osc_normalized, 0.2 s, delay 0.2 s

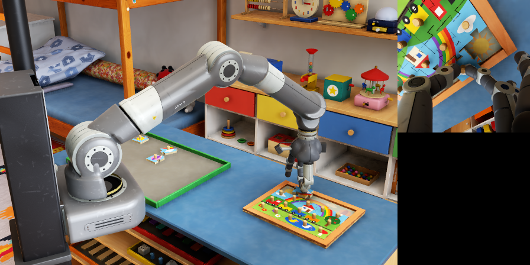R 751 80 49, 0 0 -100, 36 93 0, 6, tips 0 -17 175, 30 94 176, 0 12 177, -30 94 176. Base. Camera -130 -1078 845, 37 84 -39, 91 -40 -2

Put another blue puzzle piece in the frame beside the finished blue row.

[0.004, -0.005, -0.027, 0.000, 0.000, 0.000, 1.00, 0.000, 0.000, 0.000, 0.000, 0.000, 0.000, 0.000, 0.000, 0.000, 0.000, 0.000, 0.000, 0.000, 0.000, 0.000]
